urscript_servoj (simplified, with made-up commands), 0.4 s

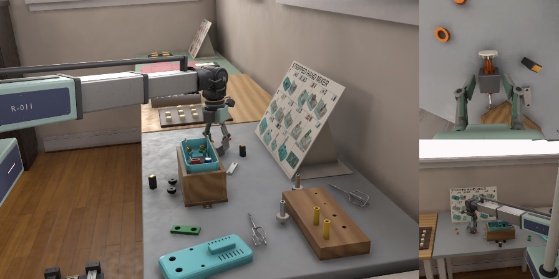R joints -39 84 178 172 0 -84 -10, 679 503 39, 0 0 -100, 75 -66 0, 56. Torso joints 686. Base. Camera 493 -791 562, 12 93 -36, 99 -14 -5
servoj([-0.6748, 1.4600, 0.178, 0.172, -0.0006, -1.4595, -0.1734])
rq_move(106)
set_torso([0.686])
set_base([0.000, 0.000, 0.0000])

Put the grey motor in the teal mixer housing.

servoj([-0.6748, 1.4497, 0.178, 0.172, -0.0005, -1.4484, -0.1735])
set_base([0.000, 0.000, 0.0003])
